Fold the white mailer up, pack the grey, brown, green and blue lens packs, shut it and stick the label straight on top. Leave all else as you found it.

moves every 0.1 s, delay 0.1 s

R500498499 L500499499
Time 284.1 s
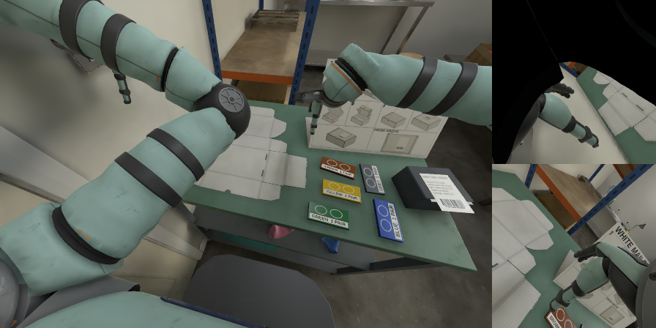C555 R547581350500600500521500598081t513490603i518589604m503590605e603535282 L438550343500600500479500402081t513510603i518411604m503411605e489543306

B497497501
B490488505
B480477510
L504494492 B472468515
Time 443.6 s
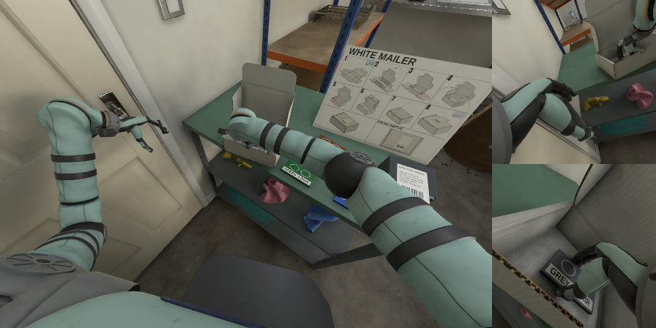C555 R503622365500600500544500590051t513508604i518571605m503571605e549570293 L425596346535594496467508406068t512501604i518420606m503420605e398605272

Rt500499500i500501500m500501500
Rt500499500i500502500m500502500
Rt500498500i500502500m500503500
Rt500495500i500506500m500506500
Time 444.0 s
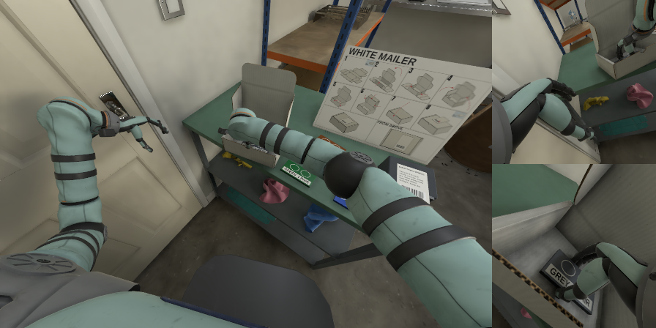C555 R503622365500600500544500590055t513505604i518573605m503573605e549570293 L425596346535594496467508406068t512501604i518420606m503420605e398605272

Rt500493500i500507500m500506500
Rt500495500
hold
hold
hold
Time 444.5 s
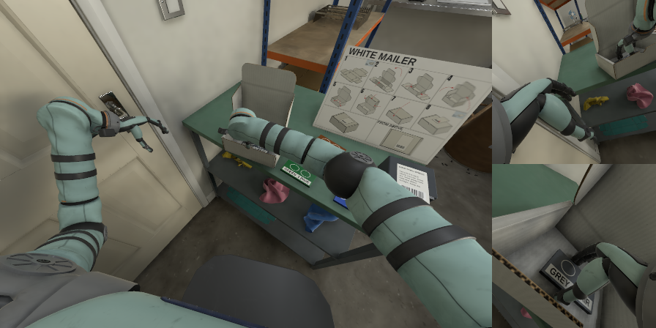C555 R503622365500600500544500590068t513499604i518580605m503579605e549570293 L425596346535594496467508406068t512501604i518420606m503420605e398605272

R501494498
R500475496
R500456494
R502450490e511479506
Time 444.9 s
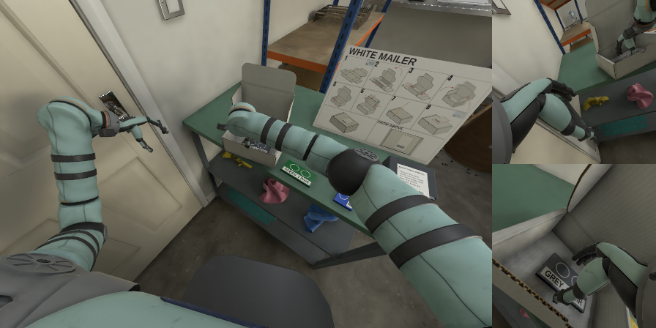C555 R503615364500600500544500590068t513499604i518580605m503579605e550568294 L425596346535594496467508406068t512501604i518420606m503420605e398605272

R506452484e516480506
R515464473499501500500e528491503
R525479463499503500500e538500499
R532488460499504500500
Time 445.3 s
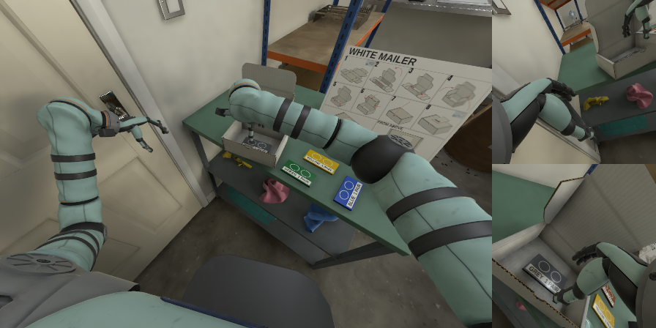C555 R508598355500600501545500589068t513499604i518580605m503579605e560561296 L425596346535594496467508406068t512501604i518420606m503421605e399605272

R537492461499504500500
R541495467499504499500
R546498475498506499500
R549501487498507499500
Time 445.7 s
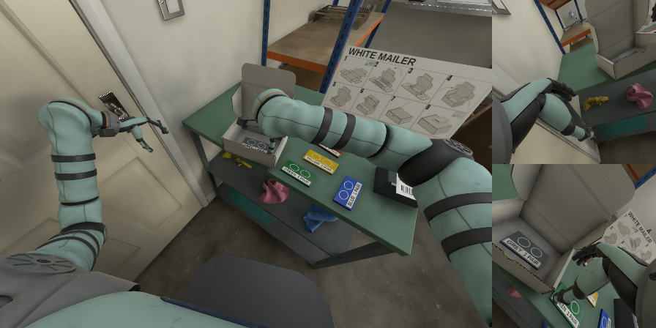C555 R524595341499600502550499587068t513499604i518580605m503579605e580561293 L425596346535594496467508406068t512501604i518420606m503421605e398605272

R551505499498508500500e533506484
R549508511499508500500
R547509520500508499500
R545510524500508499500
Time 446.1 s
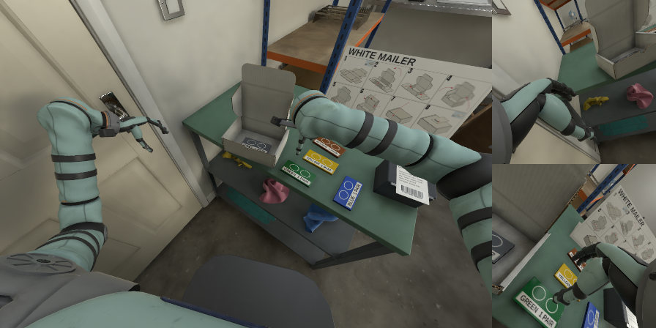C555 R546598343499600500560500580068t513499604i518580605m503579605e595563287 L425596346535594496467508406068t512501604i518420606m503420605e398605272

R544510525500508500500
R545510525500508500500
R545510524501508500500
R545510524501508499500
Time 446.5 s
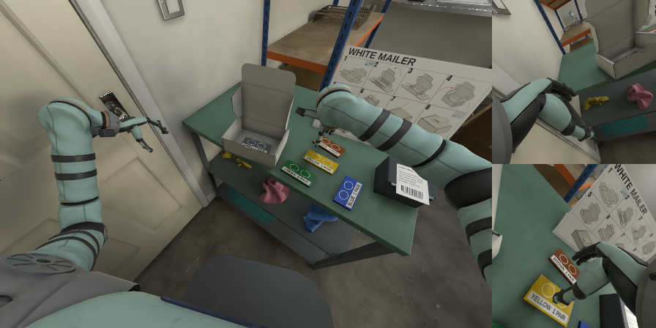C555 R566603354499600499569501572068t513499604i518580605m503579605e600566283 L425596346535594496467508406068t512501604i518420606m503420605e398605272

R542509522501507499500
R525505513501504500500
R508500504
hold
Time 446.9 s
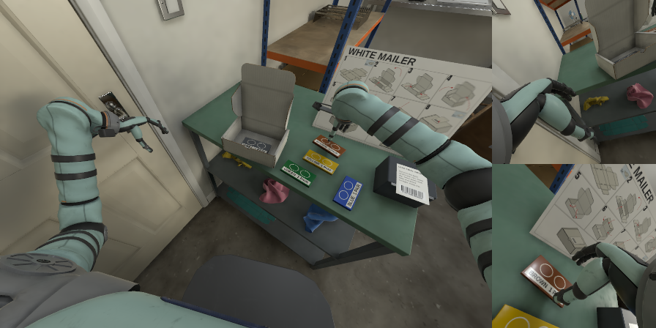C555 R579607362499600499575501566068t513499604i518580605m503579605e600567282 L425596346535594496467508406068t512501604i518420606m503420605e398605272

hold
hold
hold
R500499499
R499499499
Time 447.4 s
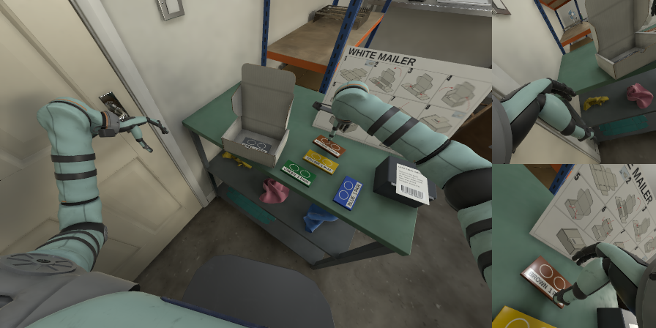C555 R579607362500600500575501566068t513499604i518580605m503579605e600567282 L425596346535594496467508406068t512501604i518420606m503420605e398605272

hold
hold
hold
R501518499t500498500i500502500m500502500
R501537499
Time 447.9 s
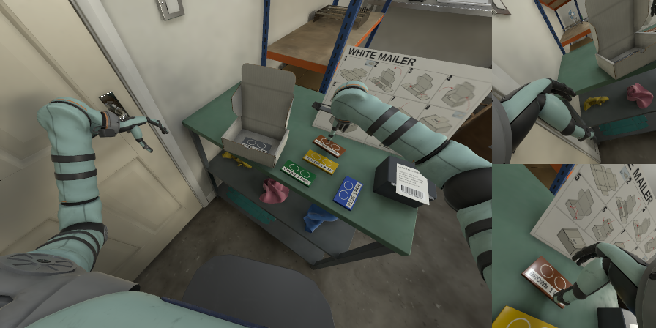C555 R579607363500600500575500566068t513499604i518580605m503579605e600567282 L425596346535594496467508406068t512501604i518420606m503420605e398605272

R501537498
R501527498
R500513498
hold
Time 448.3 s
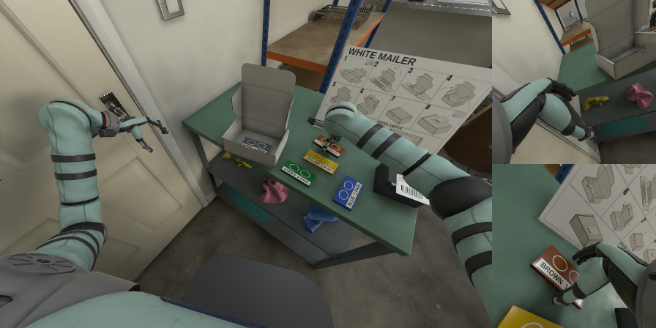C555 R579622363500600499575501566072t513497604i518582605m503581605e598574281 L425596346535594496467508406068t512501604i518420606m503420605e398605272

hold
hold
R501499499t500503500i500497500m500497500
Rt500509500i500491500m500492500
Rt500512500i500488500m500488500
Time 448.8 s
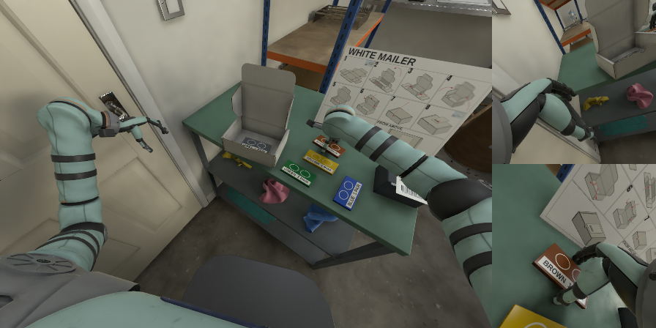C555 R579623363500600500575500566071t513497604i518581605m503581605e598575281 L425596346535594496467508406068t512501604i518420606m503420605e398605272

Rt500506500i500498500m500496500
Rt500506500i500497500m500498500
Rt500511500i499493500m500497500
Rt501517498i499488499m500494499
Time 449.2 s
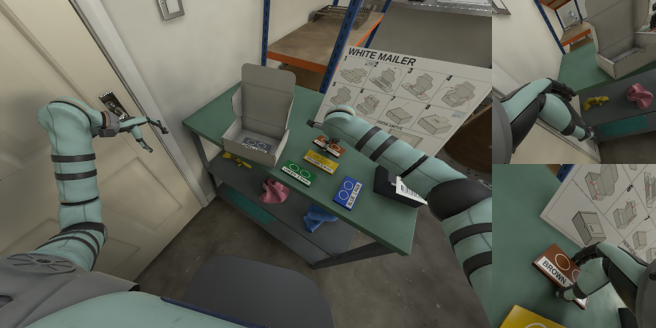C555 R579623363500600500575500566055t513506604i518574605m503573605e598575281 L425596346535594496467508406068t512501604i518420606m503420605e398605272

hold
Rt501517498i500488499m501493499
hold
hold
